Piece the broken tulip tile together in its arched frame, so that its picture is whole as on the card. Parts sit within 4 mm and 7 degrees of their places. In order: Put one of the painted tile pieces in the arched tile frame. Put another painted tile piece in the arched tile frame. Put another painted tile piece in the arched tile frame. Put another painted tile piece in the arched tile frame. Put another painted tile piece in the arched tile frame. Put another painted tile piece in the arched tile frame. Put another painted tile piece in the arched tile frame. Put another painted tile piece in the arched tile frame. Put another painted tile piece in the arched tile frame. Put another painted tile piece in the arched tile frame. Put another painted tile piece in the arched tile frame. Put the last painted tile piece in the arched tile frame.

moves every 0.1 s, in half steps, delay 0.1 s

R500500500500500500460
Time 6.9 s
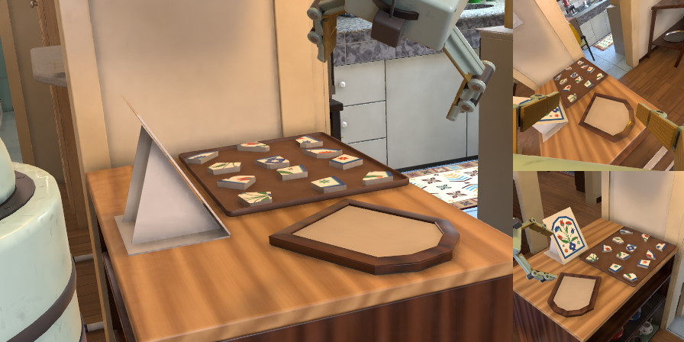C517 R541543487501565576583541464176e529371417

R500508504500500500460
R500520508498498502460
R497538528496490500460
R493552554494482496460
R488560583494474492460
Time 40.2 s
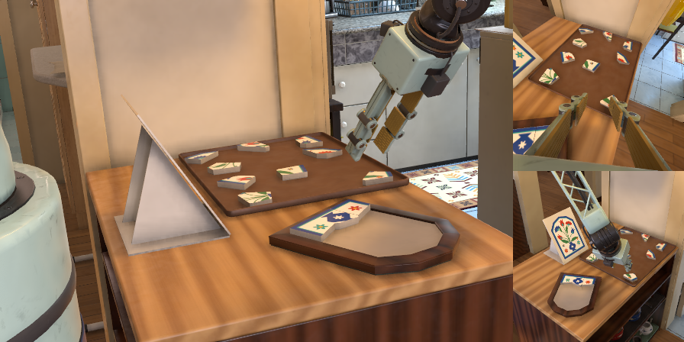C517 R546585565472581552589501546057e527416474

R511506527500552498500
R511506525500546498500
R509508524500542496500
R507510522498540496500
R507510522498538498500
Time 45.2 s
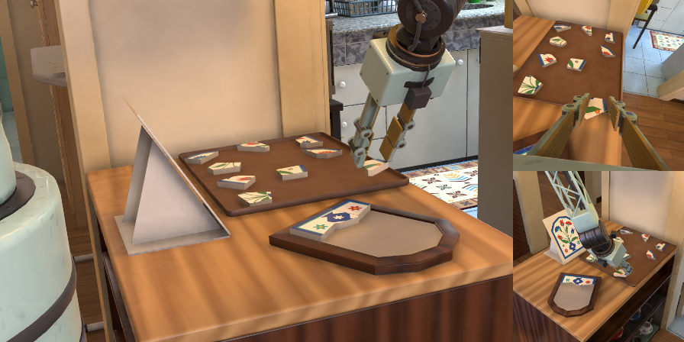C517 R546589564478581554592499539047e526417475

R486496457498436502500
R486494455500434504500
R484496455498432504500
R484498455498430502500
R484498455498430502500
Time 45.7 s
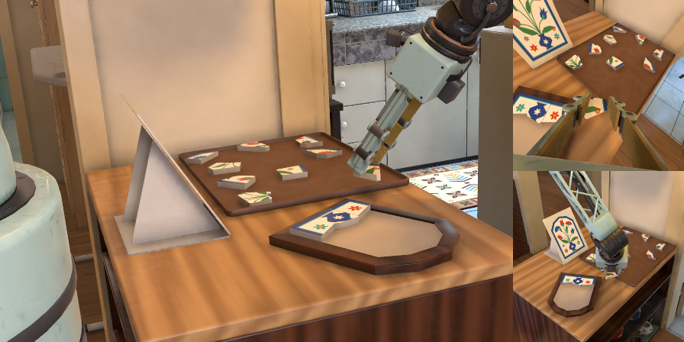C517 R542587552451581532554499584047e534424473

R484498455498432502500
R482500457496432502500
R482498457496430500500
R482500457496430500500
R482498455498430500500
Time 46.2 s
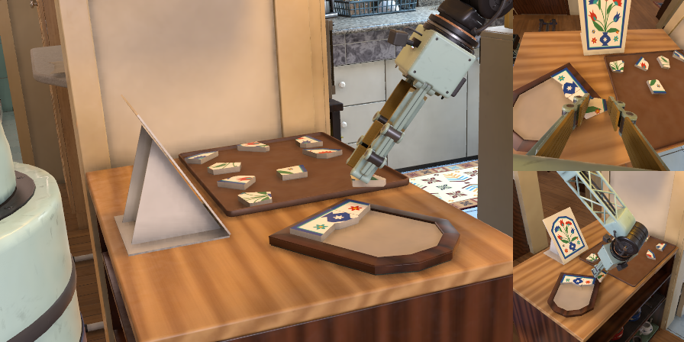C517 R539587540442581497494499600047e534433479

R482500457498430500500
R482500457496428500500
R482500457496428498500
R480500455496428498500
R480498455496430498500
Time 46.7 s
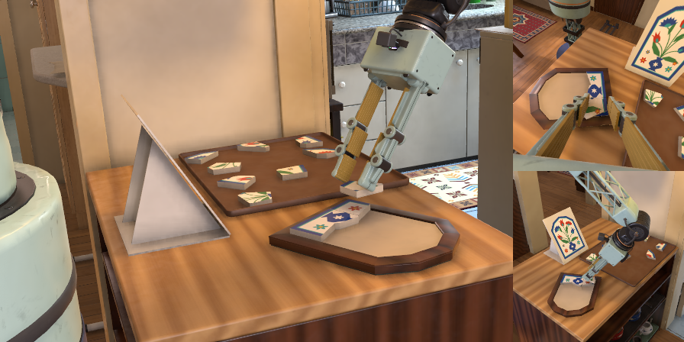C517 R534587527457581461431498572047e521436490

R482500457496430496500
R482500455496428496500
R480500457498428496500
R480498457498430496500
R482498457498430498500
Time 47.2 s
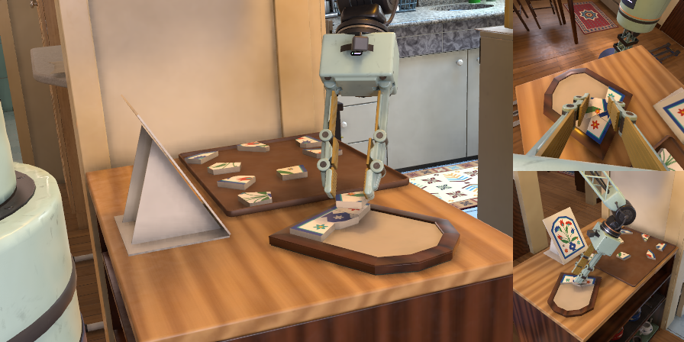C517 R529587516486582444403499523047e507429496

R482500457498430498500
R480502457498430498500
R480502459500434498500
R482504463500442498500
R487506473500456500500
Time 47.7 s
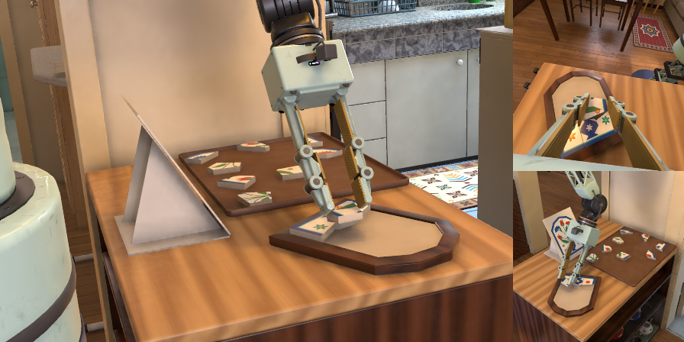C517 R525588504522581446407500462047e488416498

R491510484498472500500
R496508490498488500500
R498508496500496500500
hold
hold
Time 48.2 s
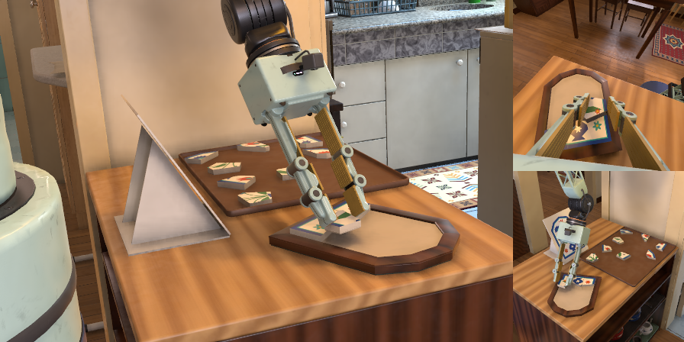C517 R524590501532581451416500446047e481413499

hold
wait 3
R500508502
R500516504498500500500
R500520502
R500518500
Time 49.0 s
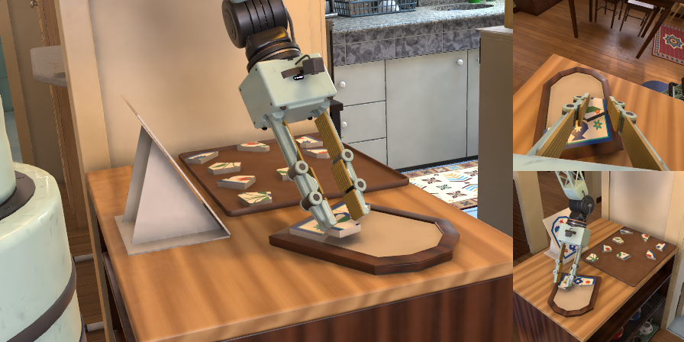C517 R524593501531581450416500446047e482415499

R500514500
R498512502
R496506502
R494504504
R494500502
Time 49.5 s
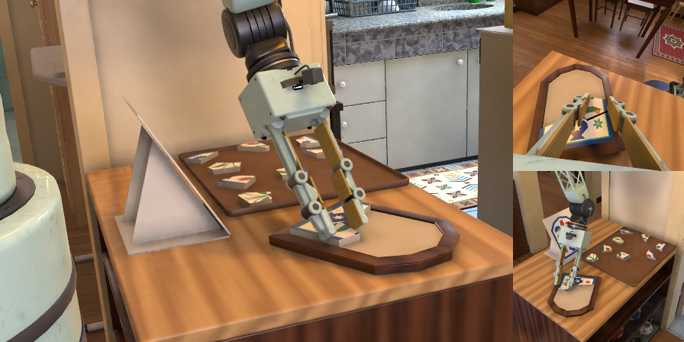C517 R523596502532581450416500446047e482418501

R496500502
R498500500500500502500
hold
hold
hold
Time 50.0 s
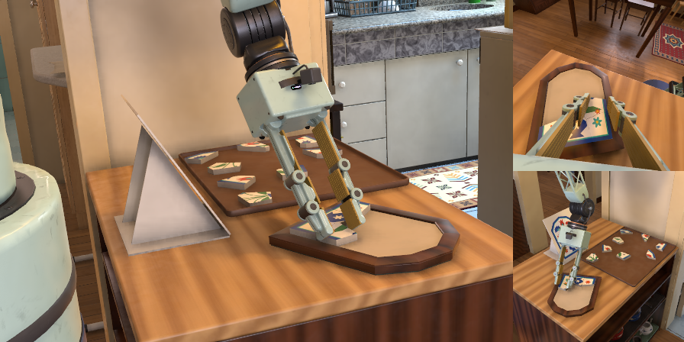C517 R522596502531581451416499446047e481418501

R500502500500500500514
R500502500500500500508
hold
hold
R500498500
R500486500
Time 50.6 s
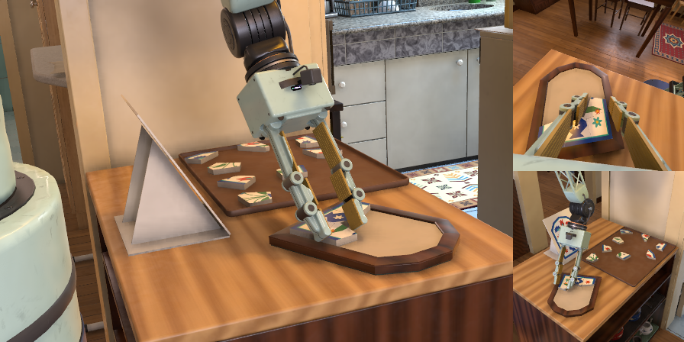C517 R522596502531581451416499446056e481418501

R498474502502504498500
R492466510512518491500
R487466521519534485513
R485470529525546483500
R484480533529554481500
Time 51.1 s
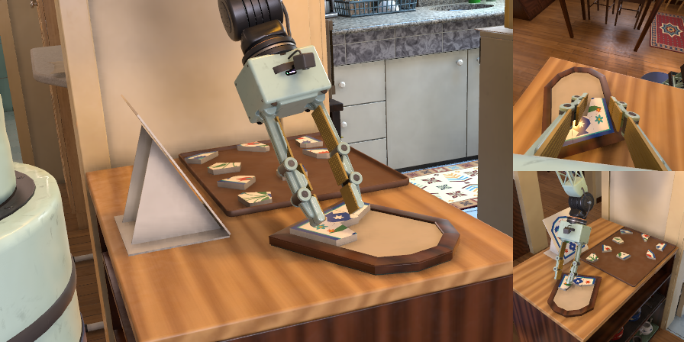C517 R521589504530583453410509458056e480411498

R482484533529558481500
R480486535529560483500
R482490535527560483500
R482490535527560485500
R480492537527562487500
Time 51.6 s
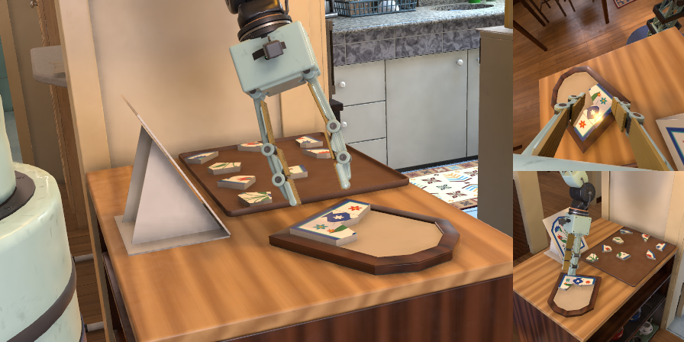C517 R516585513524589462406531514069e478405494

R482494535525562487500
R482498535523562487500
R480496535523562489500
R480496535524564491500
R482498535522564491500
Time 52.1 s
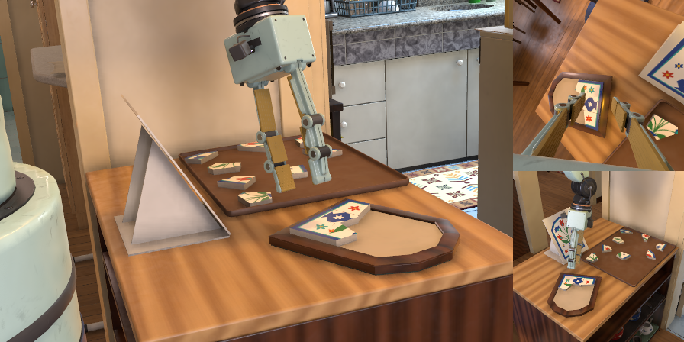C517 R510583523517594471437533570069e477401492

R482500537522564493500
R480500537520564493500
R482500535520564493500
R480502535520564495500
R480502533518566497500
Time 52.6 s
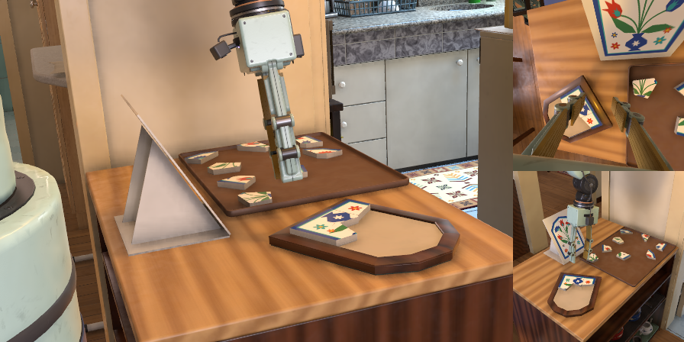C517 R505583533511597480493520598069e476400492

R480504535516566497500
R480508535516566497500
R480506537516566499500
R480508537516566499500
R480510537514566501500
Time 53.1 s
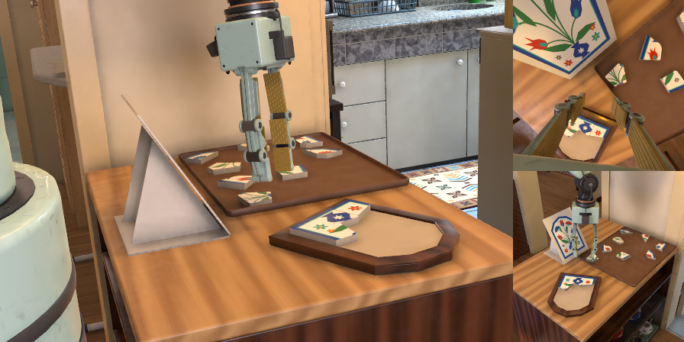C517 R499584544505599490559505581069e475400493

R480512535512566501500
R480516535512564501500
R480522533512558503500
R483526527508550504500
R491526518506532502500
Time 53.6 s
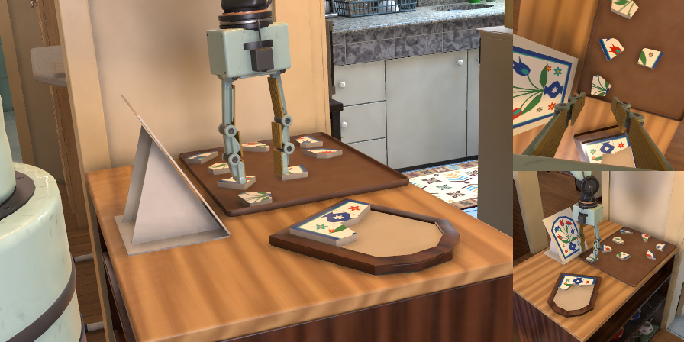C517 R494588552502600498592500538069e474403495

R494524510504516502500
R498516502
hold
R500502500
R500500500
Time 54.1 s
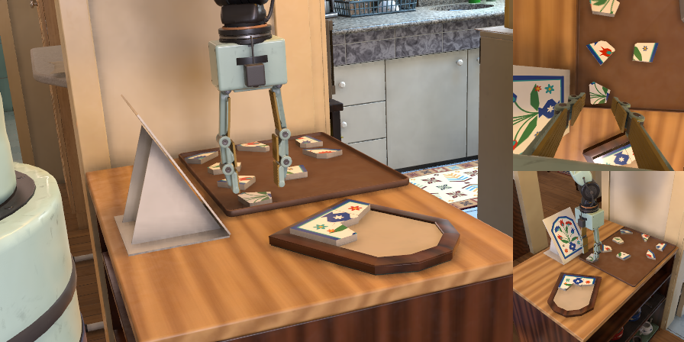C517 R492593555500600500597500522069e475407497

hold
hold
hold
R500508500
R500518500
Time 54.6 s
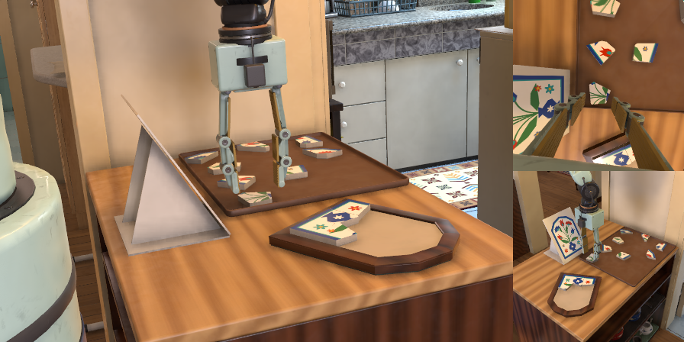C517 R492594555500600500597500523069e475407497

R502524500
R502522498
R500514498500500500500
R498510500
R500506502
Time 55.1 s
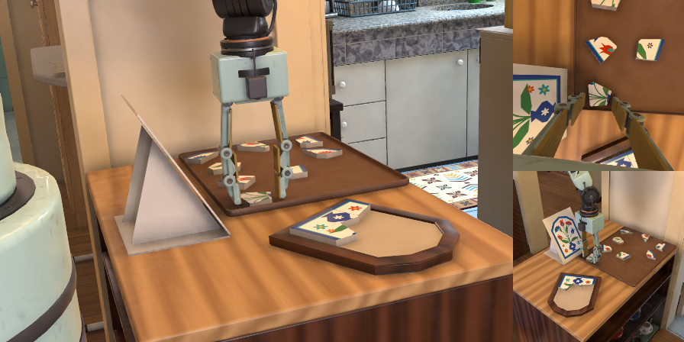C517 R493599554500600500597500523069e476411499

R500504500
hold
R500500500500500500469
hold
hold
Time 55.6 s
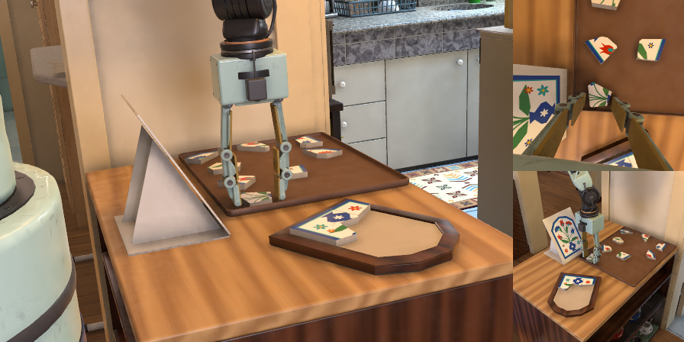C517 R493599555500600500597500523062e476412500

hold
hold
hold
R500498500
R500486500
R502474498500498500500
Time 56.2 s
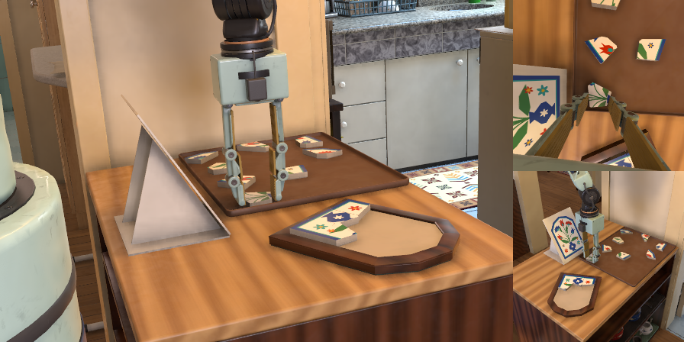C517 R493599555500600500597500523053e476412500

R509464488500486500500
R519464481500472500500
R519474481498474500500
R513490485498482500500
R508498494498490500500
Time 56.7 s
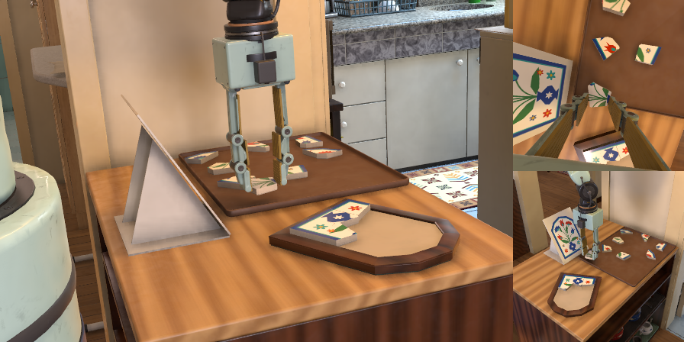C517 R496591551500600500592500539053e477405495

hold
hold
hold
R506498494500494500500
R511496487502486500500
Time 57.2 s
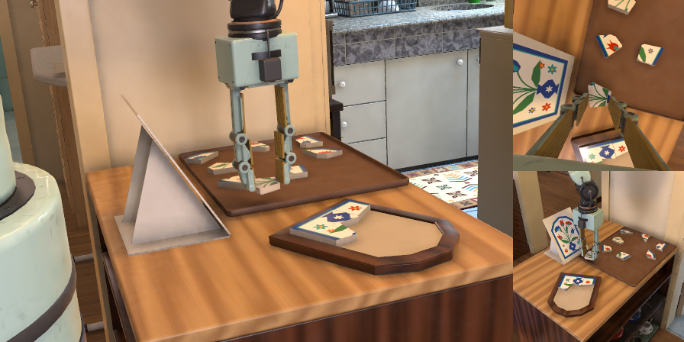C517 R497591550500600499591500541053e478405495

R521492477502472500500
R531490468500458500500
R538490460498448500500
R544492456498442500500
R546492454498438500500
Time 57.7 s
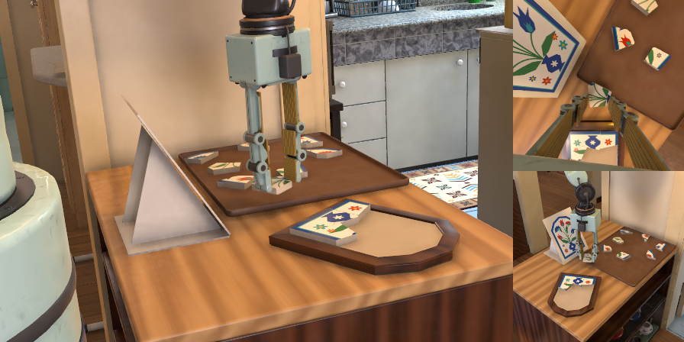C517 R503589544500600501574499567053e483401490

R546494454498438500500
R544494454498438500500
R544498454498436500500
R544498456498436498500
R546500454498438498500
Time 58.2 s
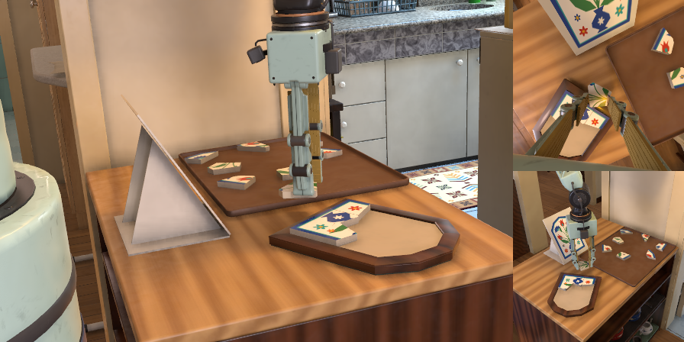C517 R515588531499600501523500597053e493398483

R546498454498438498500
R546500456500438500500
R544502454498438500500
R544504454498438500500
R540506460498444498500
